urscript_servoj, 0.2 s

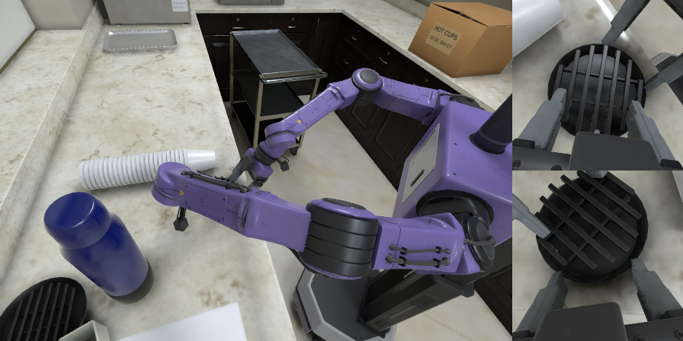R joints 97 -6 75 67 75 53 -171, 556 215 24, 33 47 -82, 81 -58 0, 77. L joints 125 40 26 70 12 -79 -74, 594 297 55, 3 -57 -82, -100 -5 0, 72. Torso joints 726. Camera 302 627 636, 29 -61 -74, -86 -50 7
servoj([1.6901, -0.1118, 1.3132, 1.1674, 1.3157, 0.9179, -2.9787]) # right
rq_move(45) # right
servoj([2.1863, 0.7059, 0.4484, 1.2204, 0.2063, -1.3774, -1.3000]) # left
rq_move(61) # left
set_torso([0.726])

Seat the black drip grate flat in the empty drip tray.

servoj([1.6832, -0.1222, 1.3103, 1.1498, 1.3211, 0.9225, -2.9917]) # right
rq_move(46) # right
servoj([2.1714, 0.7021, 0.4523, 1.2092, 0.2093, -1.3762, -1.3060]) # left
rq_move(87) # left
